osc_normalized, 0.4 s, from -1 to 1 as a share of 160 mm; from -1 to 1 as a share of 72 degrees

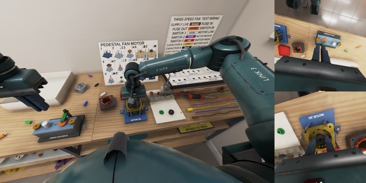R 417 -47 64, 1 0 -100, 0 100 0, 29. L 330 260 230, 0 0 -100, -1 100 0, 6. Base. Head -10 45. Camera 109 -13 472, 70 -12 -71, -17 -99 0

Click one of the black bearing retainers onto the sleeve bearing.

[0.001, -0.004, -0.012, 0.000, 0.000, 0.000, 0.99, 0.000, 0.000, 0.000, 0.000, 0.000, 0.000, 0.85, 0.000, 0.000, 0.000, 0.000, 0.000]
